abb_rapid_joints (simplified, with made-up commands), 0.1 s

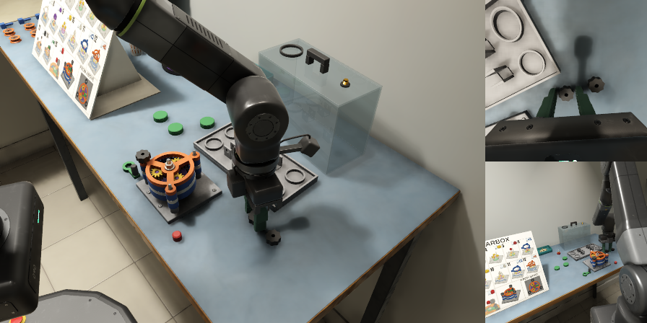R joints 6 46 86 0 47 -8, 561 -114 16, 0 0 -100, 3 -100 0, 34. Torso joints 458. Base. Camera 407 -542 567, 22 70 -68, 95 -31 -1
MoveAbsJ [5.6,46.4,86.2,0.3,47.2,-7.7], v10, fine, tool0;
g_MoveTo 33.7;
Set_torso [458.0];
Set_base [0.0,0.0,0.0];

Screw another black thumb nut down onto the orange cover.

g_MoveTo 0.0;
Set_base [-0.1,0.0,0.0];
